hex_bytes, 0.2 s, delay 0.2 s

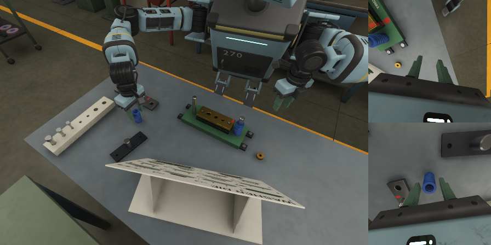R -216 594 513, 0 100 0, -55 0 -83, 47. L 357 519 476, 0 100 0, 94 0 34, 37. Base. Camera 650, -1 79 61, 100 2 0

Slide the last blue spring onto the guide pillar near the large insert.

7FE7FE8057FF80A801FEC800800800800800800AA9800800800
